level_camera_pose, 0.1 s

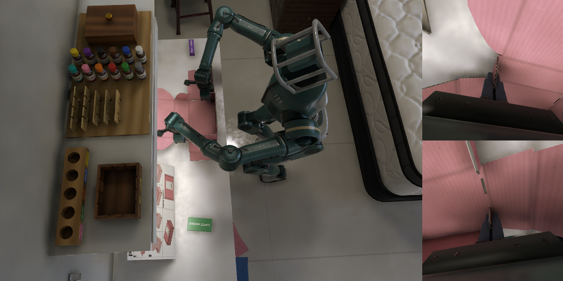R -8 1484 801, 9 100 1, -6 -1 100, 2. L -119 1473 572, 14 99 1, -5 0 100, 2. Base. Camera 1514, 1 93 35, 100 -1 0
R498871450509600501494499600002 L470868393514599501495500600002 B500500500

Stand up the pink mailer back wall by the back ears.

R498871450509600500495500600004 L472867393496600500495500600004
